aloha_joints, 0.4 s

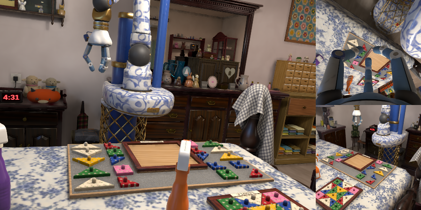R joints 16 -6 -31 128 -3 57 -135, 258 -223 296, 0 0 -100, 0 100 0, 28, tips 0 -23 146, 19 11 146, -19 11 146. Torso joints 470. Base. Camera 1343 -388 388, -91 36 -20, 35 93 10
[0.277, -0.099, -0.539, 2.239, -0.061, 0.988, -2.351, 0.20, 0.000, -0.023, 0.146, 0.019, 0.011, 0.146, -0.019, 0.011, 0.146, 0.470, 0.000, 0.000, 0.000]

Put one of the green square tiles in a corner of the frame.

[0.261, -0.032, -0.521, 2.217, -0.060, 0.942, -2.317, 0.20, 0.000, -0.023, 0.146, 0.019, 0.011, 0.147, -0.019, 0.011, 0.147, 0.470, 0.000, 0.000, 0.000]
